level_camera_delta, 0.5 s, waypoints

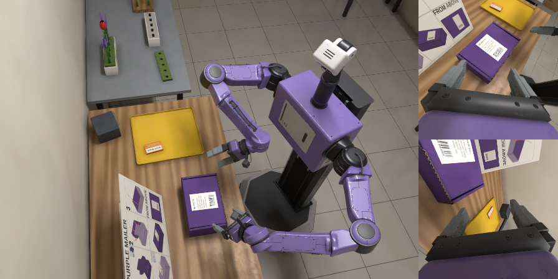R 89 1312 789, -86 50 -14, -49 -87 -8, 94. L 126 1310 516, -48 64 59, 78 0 63, 94. Base. Camera 2274, 4 83 56, 100 -5 0

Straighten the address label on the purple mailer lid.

done
